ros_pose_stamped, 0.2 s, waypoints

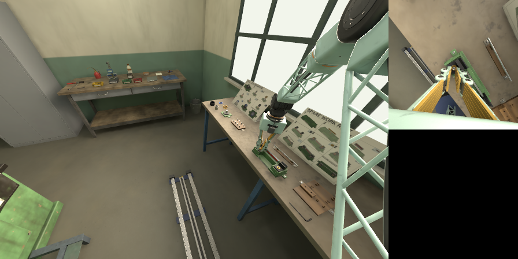R 816 159 77, 0 0 -100, 10 -99 0, 14. Base. Camera 55 252 728, 68 38 -63, 49 -87 0
pose: {position: {x: 0.8155, y: 0.1589, z: 0.0771}, orientation: {x: -0.999, y: -0.051, z: 0.001, w: 0.001}}
gripper: {position: 0.0135}
base: {forward: 0.0000, left: 0.0000, turn_left: 0.000}

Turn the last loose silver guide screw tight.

pose: {position: {x: 0.8165, y: 0.1641, z: 0.0777}, orientation: {x: -0.987, y: 0.160, z: 0.002, w: 0.001}}
gripper: {position: 0.0000}
base: {forward: -0.0002, left: -0.0003, turn_left: -0.001}
